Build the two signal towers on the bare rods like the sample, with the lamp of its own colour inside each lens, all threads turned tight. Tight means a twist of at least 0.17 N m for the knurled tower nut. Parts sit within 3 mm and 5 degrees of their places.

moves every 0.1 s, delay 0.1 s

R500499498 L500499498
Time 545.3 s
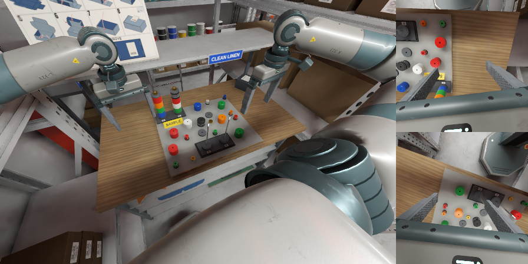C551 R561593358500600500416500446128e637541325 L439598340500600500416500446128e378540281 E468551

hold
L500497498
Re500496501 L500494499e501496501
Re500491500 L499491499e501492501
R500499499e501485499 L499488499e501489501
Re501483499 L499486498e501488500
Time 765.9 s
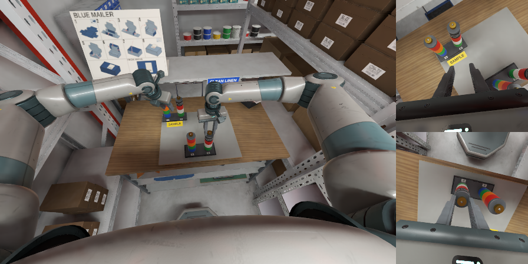C554 R516650355500600500402500482034e598567338 L458634387513591540595500470040e378567313 E495554

R500499499500500500481
hold
hold
hold
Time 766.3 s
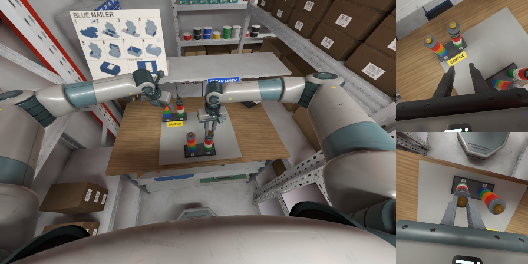C554 R516650355500600500402500482024e598567338 L458634387513591540595500470040e378567314 E495554

R500499499500512500500
R500499499500534500500
R500499499500554500500
R500499499500566500500
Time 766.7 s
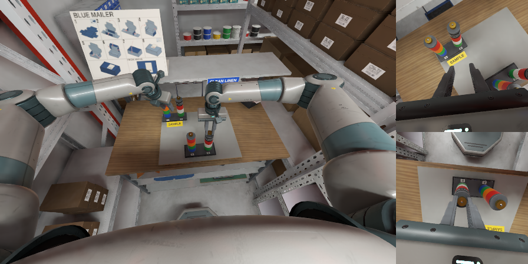C554 R516650355500600500401500512024e598569338 L458634387513591540595500470040e378567314 E495554

R500499499500570500500
R500499499500571500500
R500499499501571500500e500509498
R500498499501572500500
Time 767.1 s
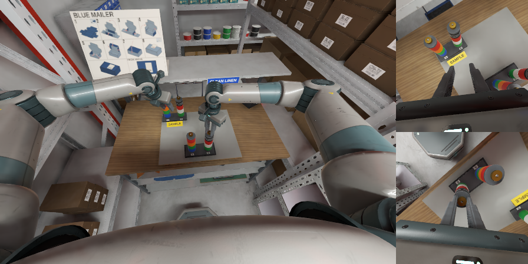C554 R516650355500600500439500579024e599573337 L458634387513591540595500470040e378567314 E495554

R500498499501572500500
R500498499500572500500
R500498499500571500500
R500498499501572500500
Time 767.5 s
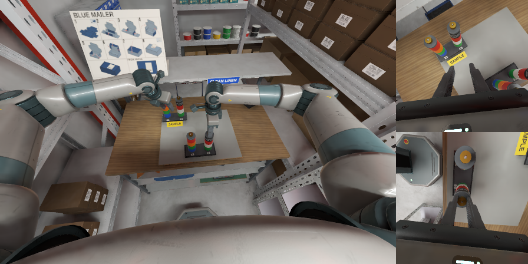C554 R516650354500600500506500600024e599576336 L458634387513591540595500470040e378567313 E495554

R500498499501572500500
R500498499501572500500
R500498499501571500500
R500498499501571500500
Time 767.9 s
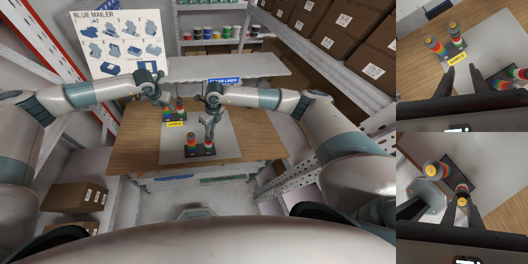C554 R516650354500600500577500564024e599581334 L458634387513591540595500470040e378567313 E495554

R500498499500572500500
R500498499500572500500e497514496
R500498499500572500500
R500499499500572500500
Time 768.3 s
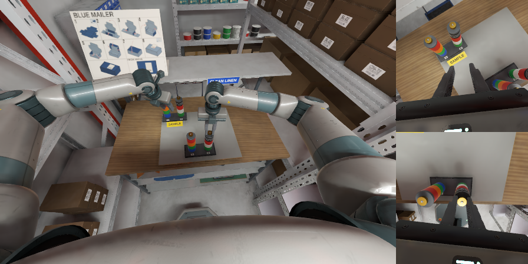C554 R516649355500600500599500488024e598586333 L458634387513591540595500470040e378567313 E495554

R500499498500572500500
R499499498500572500500
R499499498500560500500
R499499499500539500500
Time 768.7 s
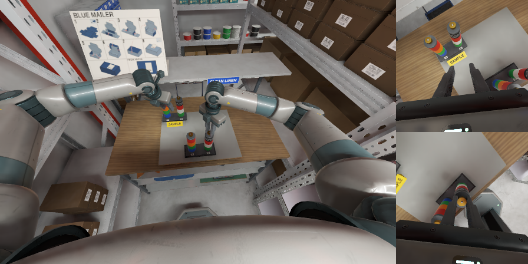C554 R516649355500600500553500415025e597593330 L458634387513591540595500470040e378567314 E495554

hold
hold
hold
hold
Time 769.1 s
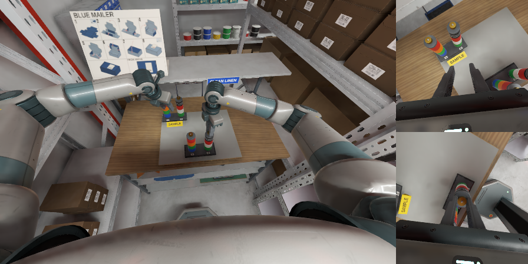C554 R516649355500600500539500408024e597594330 L458634387513591540595500470040e378567314 E495554

R500499499501517500500
R500499499501532500500
R500500499500531500500
R500500499500519500500
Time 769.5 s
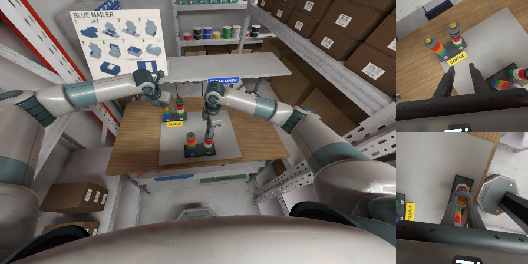C554 R516649355500600500515500401023e596596329 L458634387513591540595500470040e378567314 E495554

hold
R500500499500502500490
hold
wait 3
R500499499500501500518
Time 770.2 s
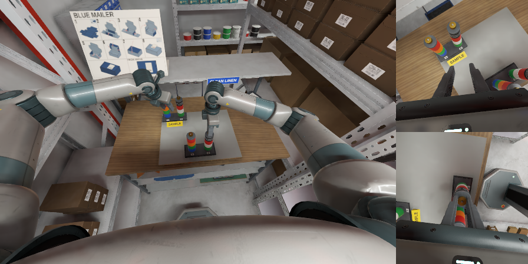C554 R516649355500600500509500400022e596597329 L458634387513591540595500470040e378567314 E495554

hold
hold
hold
hold
hold
